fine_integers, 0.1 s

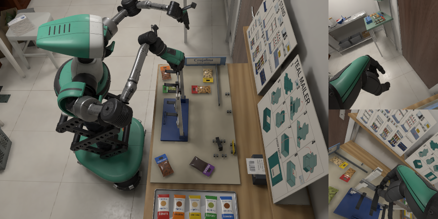R 519 -55 1132, 6 -1 -100, 100 -3 6, 3, tips 15 34 124, 16 59 126, 6 45 63, -10 43 56, -22 42 51. L 564 381 1030, 30 0 -95, 0 -100 0, 15, tips 15 -25 124, 15 -68 125, 6 -43 75, -10 -41 66, -21 -39 60. Base. Camera 574 -945 2079, -9 57 -82, 100 5 -7
51873,-5547,113196,22134,21574,567,280,1522,3387,12437,1589,5871,12593,649,4464,6273,-997,4327,5567,-2180,4173,5058,56419,38075,102974,31021,2,4828,1524,1515,-2530,12429,1514,-6762,12545,603,-4345,7455,-996,-4051,6611,-2102,-3905,5990,0,0,0

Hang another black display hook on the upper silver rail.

51905,-5539,112255,22132,21582,567,0,1617,4571,12060,1774,4666,12199,645,4469,6271,-1028,4269,5571,-2122,4132,5098,56428,38063,102980,31021,2,4829,1539,1498,-2453,12430,1493,-6798,12546,599,-4332,7420,-999,-4053,6612,-2157,-3905,6010,2,-1,0
